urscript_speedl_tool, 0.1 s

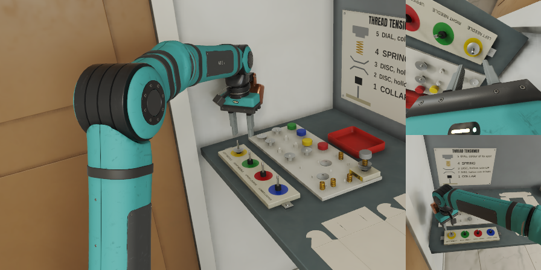R 50 526 1086, 0 100 0, -85 0 53, 42. Camera 600, -6 43 90, 99 14 0

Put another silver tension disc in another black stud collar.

speedl(in_tool([-0.204, 0.029, 0.044, 0.00, 0.01, 1.50]), a=5)
rq_move(157)
